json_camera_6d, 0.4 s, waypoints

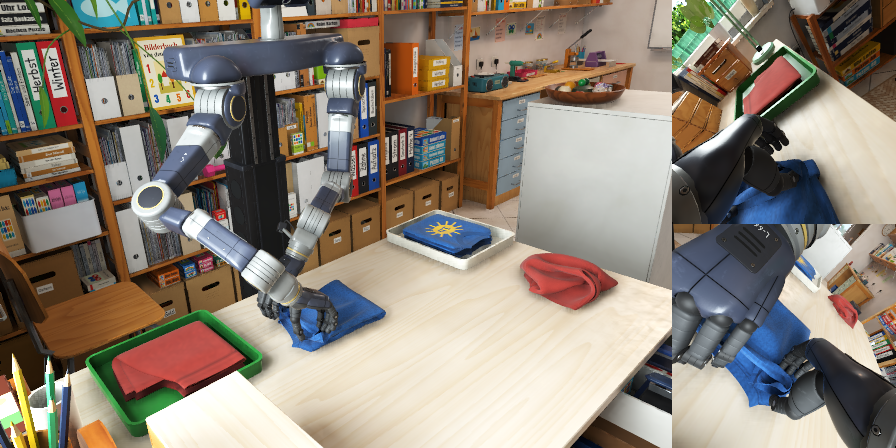R -57 245 1192, 7 92 40, 75 -31 59, 41, tips 15 19 125, 21 75 126, 4 74 125, -13 75 122, -28 77 109. L -147 209 1288, 2 93 36, 75 -25 61, 40, tips 15 -19 124, 21 -75 125, 4 -75 126, -12 -75 122, -28 -77 109. Base. Camera 717, -5 -92 -38
{"right": {"position": [-0.057, 0.245, 1.192], "rotation": [-0.663, -0.256, 0.703, 0.745, -0.311, 0.590], "gripper": 0.041, "thumb": [0.015, 0.019, 0.125], "index": [0.021, 0.075, 0.126], "middle": [0.004, 0.074, 0.125], "ring": [-0.013, 0.075, 0.122], "little": [-0.028, 0.077, 0.109]}, "left": {"position": [-0.147, 0.209, 1.288], "rotation": [-0.657, -0.258, 0.709, 0.754, -0.246, 0.609], "gripper": 0.040, "thumb": [0.015, -0.019, 0.124], "index": [0.021, -0.075, 0.125], "middle": [0.004, -0.075, 0.126], "ring": [-0.012, -0.075, 0.122], "little": [-0.028, -0.077, 0.109]}, "base": [0.000, 0.000, 0.000]}

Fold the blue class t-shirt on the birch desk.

{"right": {"position": [-0.083, 0.256, 1.173], "rotation": [-0.662, -0.256, 0.704, 0.749, -0.268, 0.606], "gripper": 0.041, "thumb": [0.015, 0.018, 0.124], "index": [0.021, 0.075, 0.126], "middle": [0.004, 0.075, 0.125], "ring": [-0.012, 0.075, 0.122], "little": [-0.028, 0.077, 0.109]}, "left": {"position": [-0.170, 0.218, 1.270], "rotation": [-0.656, -0.256, 0.709, 0.754, -0.238, 0.612], "gripper": 0.040, "thumb": [0.015, -0.019, 0.125], "index": [0.021, -0.075, 0.125], "middle": [0.004, -0.075, 0.126], "ring": [-0.012, -0.075, 0.122], "little": [-0.028, -0.077, 0.109]}, "base": [0.000, 0.000, 0.000]}
